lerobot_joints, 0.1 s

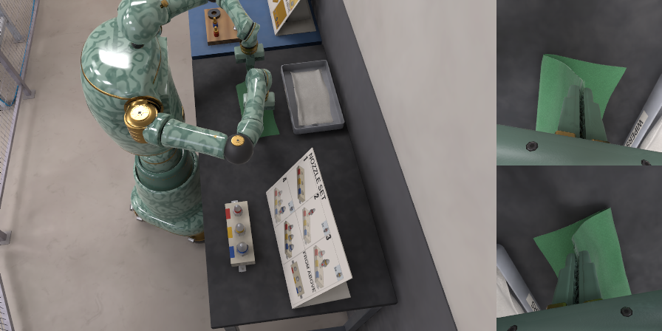R joints 97 31 -93 107 122 -106 24, 448 -104 102, -1 -1 -100, -100 8 1, 2. L joints 89 37 -84 111 122 -114 22, 442 136 101, -1 -1 -100, 100 1 -1, 2. Torso joints 316. Base. Camera 352 -1054 1402, 2 50 -87, 99 -12 -4
{"right_j1.pos": 96.7, "right_j2.pos": 30.5, "right_j3.pos": -92.9, "right_j4.pos": 106.6, "right_j5.pos": 122.1, "right_j6.pos": -106.0, "right_j7.pos": 24.2, "right_grip.pos": 2, "left_j1.pos": 88.8, "left_j2.pos": 36.7, "left_j3.pos": -83.7, "left_j4.pos": 111.0, "left_j5.pos": 121.6, "left_j6.pos": -113.9, "left_j7.pos": 22.1, "left_grip.pos": 2, "t1.pos": 315.6, "forward.pos": 0.0, "left.pos": 0.0, "turn_left.pos": 0.0}

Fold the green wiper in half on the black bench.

{"right_j1.pos": 92.2, "right_j2.pos": 28.8, "right_j3.pos": -92.4, "right_j4.pos": 100.1, "right_j5.pos": 116.9, "right_j6.pos": -104.2, "right_j7.pos": 18.7, "right_grip.pos": 0, "left_j1.pos": 84.2, "left_j2.pos": 34.8, "left_j3.pos": -82.6, "left_j4.pos": 104.3, "left_j5.pos": 115.5, "left_j6.pos": -111.7, "left_j7.pos": 15.9, "left_grip.pos": 1, "t1.pos": 315.5, "forward.pos": 0.0, "left.pos": 0.0, "turn_left.pos": 0.0}
